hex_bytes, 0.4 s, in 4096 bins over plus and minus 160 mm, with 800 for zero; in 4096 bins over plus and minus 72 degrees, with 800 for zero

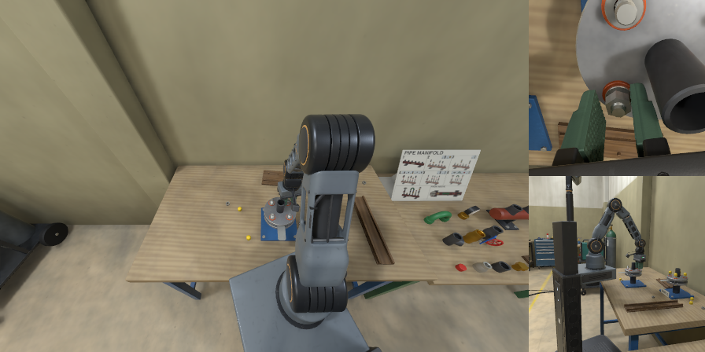R 105 636 439, -1 100 0, -97 -1 -24, 25. Base. Head -21 48. Camera 1610, 0 74 67, 100 0 0

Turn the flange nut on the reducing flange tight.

8008098057FE805481BB5800800800800800
